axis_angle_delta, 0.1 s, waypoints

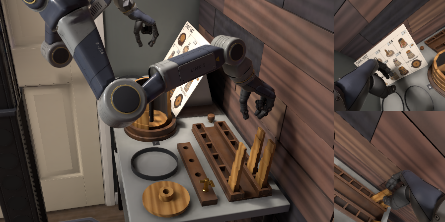R 596 -243 203, 0 0 -100, 100 8 0, 24, tips 15 27 124, 24 66 125, 7 66 126, -10 40 66, -22 39 60. L 379 271 251, 0 0 -100, -100 -9 0, 24, tips 15 -27 125, 24 -66 126, 6 -66 125, -10 -40 66, -22 -39 60. Base. Camera 149 -1027 703, 21 84 -50, 97 -23 3

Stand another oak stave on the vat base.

right position: 2.0 -1.9 -1.0; rotation: -0.10 -0.22 -0.97 0.9; gripper: 2.4; thumb: 0.0 0.0 0.0; index: 0.0 0.0 0.0; middle: 0.0 0.0 0.0; ring: 0.0 0.0 0.0; little: 0.1 0.1 -0.1
left position: 0.0 0.0 0.0; gripper: 2.4; thumb: 0.0 0.0 0.0; ring: 0.0 0.0 -0.1; little: 0.0 0.0 0.0
base: 0.1 0.0 0.0
